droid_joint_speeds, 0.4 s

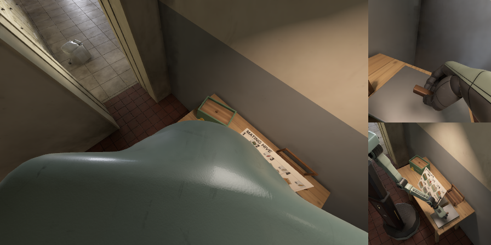R joints 94 24 55 -8 -38 44, 47 -681 54, 28 -21 -94, -60 -80 0, 13, tips 19 41 148, 31 73 150, 8 73 150, -13 49 75. Torso joints 809. Base. Camera 88 14 966, 39 10 -91, 25 -97 0

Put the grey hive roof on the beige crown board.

[0.03, -0.07, 0.54, 0.14, -0.45, -0.21, 1.00, 0.000, 0.000, 0.000, 0.000, 0.000, 0.000, 0.001, -0.001, -0.002, 0.000, 0.003, -0.009, 0.000, 0.000, 0.000, 0.000]
